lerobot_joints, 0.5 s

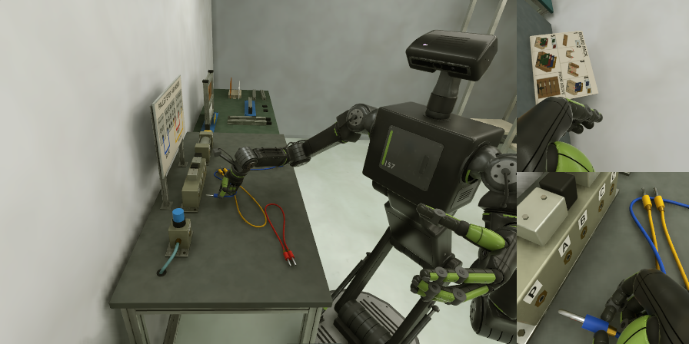R joints 17 44 -10 99 19 -100 134, 482 -465 874, 53 10 -84, -39 -85 -34, 3, tips 18 34 106, 18 58 107, 6 45 63, -10 43 56, -22 42 51. L joints 30 24 21 131 46 -78 103, 499 277 1261, 64 -76 13, -76 -60 25, 96, tips 15 12 123, 21 -106 124, 4 -106 125, -13 -107 122, -28 -104 102. Torso joints 453. Base. Camera 874 415 1540, -47 -73 -49, -85 52 4
{"right_j1.pos": 17.5, "right_j2.pos": 44.4, "right_j3.pos": -9.5, "right_j4.pos": 98.8, "right_j5.pos": 19.3, "right_j6.pos": -100.1, "right_j7.pos": 134.0, "right_grip.pos": 3, "right_thumb_x.pos": 17.8, "right_thumb_y.pos": 34.3, "right_thumb_z.pos": 106.1, "right_index_x.pos": 18.4, "right_index_y.pos": 58.5, "right_index_z.pos": 106.9, "right_middle_x.pos": 6.3, "right_middle_y.pos": 45.4, "right_middle_z.pos": 62.5, "right_ring_x.pos": -10.4, "right_ring_y.pos": 43.2, "right_ring_z.pos": 55.6, "right_little_x.pos": -21.9, "right_little_y.pos": 42.2, "right_little_z.pos": 50.7, "left_j1.pos": 29.6, "left_j2.pos": 24.0, "left_j3.pos": 20.9, "left_j4.pos": 130.9, "left_j5.pos": 45.8, "left_j6.pos": -77.5, "left_j7.pos": 103.2, "left_grip.pos": 100, "left_thumb_x.pos": 15.0, "left_thumb_y.pos": 12.0, "left_thumb_z.pos": 123.1, "left_index_x.pos": 21.1, "left_index_y.pos": -105.6, "left_index_z.pos": 124.2, "left_middle_x.pos": 4.0, "left_middle_y.pos": -106.2, "left_middle_z.pos": 125.3, "left_ring_x.pos": -12.6, "left_ring_y.pos": -106.9, "left_ring_z.pos": 121.5, "left_little_x.pos": -28.1, "left_little_y.pos": -104.4, "left_little_z.pos": 102.2, "t1.pos": 452.5, "forward.pos": 0.0, "left.pos": 0.0, "turn_left.pos": 0.0}

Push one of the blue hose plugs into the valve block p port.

{"right_j1.pos": 28.2, "right_j2.pos": 41.6, "right_j3.pos": -11.9, "right_j4.pos": 87.0, "right_j5.pos": 20.9, "right_j6.pos": -106.0, "right_j7.pos": 131.0, "right_grip.pos": 0, "right_thumb_x.pos": 18.8, "right_thumb_y.pos": 43.3, "right_thumb_z.pos": 103.1, "right_index_x.pos": 20.4, "right_index_y.pos": 48.5, "right_index_z.pos": 99.9, "right_middle_x.pos": 6.7, "right_middle_y.pos": 45.4, "right_middle_z.pos": 62.3, "right_ring_x.pos": -10.4, "right_ring_y.pos": 43.3, "right_ring_z.pos": 55.2, "right_little_x.pos": -21.4, "right_little_y.pos": 42.2, "right_little_z.pos": 51.0, "left_j1.pos": 29.6, "left_j2.pos": 24.0, "left_j3.pos": 20.9, "left_j4.pos": 131.0, "left_j5.pos": 45.9, "left_j6.pos": -77.6, "left_j7.pos": 103.2, "left_grip.pos": 100, "left_thumb_x.pos": 15.0, "left_thumb_y.pos": 11.9, "left_thumb_z.pos": 123.1, "left_index_x.pos": 21.1, "left_index_y.pos": -105.6, "left_index_z.pos": 124.2, "left_middle_x.pos": 4.0, "left_middle_y.pos": -106.2, "left_middle_z.pos": 125.3, "left_ring_x.pos": -12.6, "left_ring_y.pos": -106.9, "left_ring_z.pos": 121.5, "left_little_x.pos": -28.2, "left_little_y.pos": -104.4, "left_little_z.pos": 102.2, "t1.pos": 452.5, "forward.pos": 0.0, "left.pos": -0.1, "turn_left.pos": 0.0}
